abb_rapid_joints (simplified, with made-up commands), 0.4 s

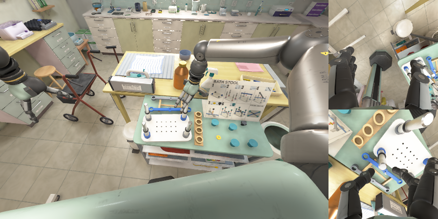R joints 104 38 -117 92 -70 13 17, 564 -233 225, -3 5 -100, -60 80 6, 41, tips 0 -30 145, 23 98 133, 0 29 147, -23 96 135. L joints 136 55 -137 96 -81 24 -107, 516 429 365, -1 0 -100, 65 -76 -1, 126, tips 0 76 145, 23 -74 147, 0 -74 147, -23 -74 147. Torso joints 846. Base. Camera 128 -11 764, 59 -10 -80, -16 -99 0
T_ROB_R: MoveAbsJ [103.7,37.6,-116.5,91.7,-70.0,13.4,16.9], v10, fine, tool0;
T_ROB_R: g_MoveTo 40.7;
T_ROB_R: Set_thumb [0.0,-29.6,144.6];
T_ROB_R: Set_index [23.0,98.1,133.2];
T_ROB_R: Set_middle [0.0,28.7,146.6];
T_ROB_R: Set_ring [-23.0,95.6,134.7];
T_ROB_L: MoveAbsJ [136.2,54.9,-137.5,95.7,-80.6,23.6,-107.1], v10, fine, tool0;
T_ROB_L: g_MoveTo 126.1;
T_ROB_L: Set_thumb [0.0,75.7,144.9];
T_ROB_L: Set_index [23.0,-74.0,146.6];
T_ROB_L: Set_middle [0.0,-74.0,146.6];
T_ROB_L: Set_ring [-23.0,-74.0,146.6];
Set_torso [846.2];
Set_base [0.0,0.0,0.0];

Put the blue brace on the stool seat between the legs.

T_ROB_R: MoveAbsJ [105.0,37.7,-115.9,91.8,-71.6,14.5,16.8], v40, fine, tool0;
T_ROB_R: g_MoveTo 41.8;
T_ROB_R: Set_thumb [0.0,-29.9,145.2];
T_ROB_R: Set_index [23.0,103.5,129.2];
T_ROB_R: Set_middle [0.0,29.5,146.1];
T_ROB_R: Set_ring [-23.0,102.6,129.7];
Set_base [0.1,0.1,0.0];
